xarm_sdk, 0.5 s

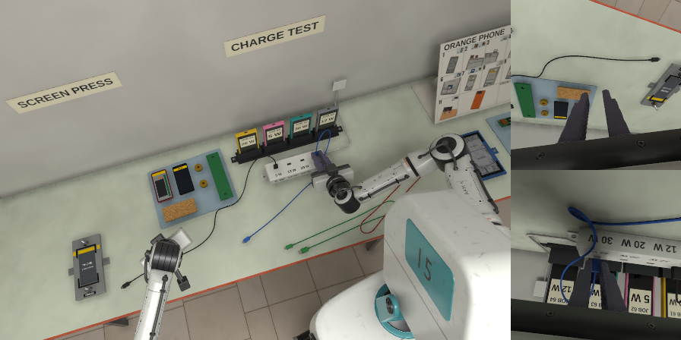R 596 -165 61, 87 -15 -47, 18 98 1, 15. L 488 403 191, 42 11 -90, -25 97 0, 25. Base. Camera 105 226 1215, 42 -13 -90, -44 -90 -7
right.set_servo_cartesian([595.6, -164.8, 60.7, 179.1, 61.9, 168.9])
right.set_gripper_position(98)
left.set_servo_cartesian([488.3, 402.6, 190.8, -179.9, 25.8, -165.6])
left.set_gripper_position(164)
base.move(0.0, 0.0, 0.0)

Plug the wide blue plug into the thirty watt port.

right.set_servo_cartesian([594.9, -164.9, 46.0, 179.1, 60.0, 169.0])
right.set_gripper_position(0)
left.set_servo_cartesian([489.5, 402.5, 190.2, -180.0, 25.7, -165.7])
base.move(-0.1, 0.0, 0.0)
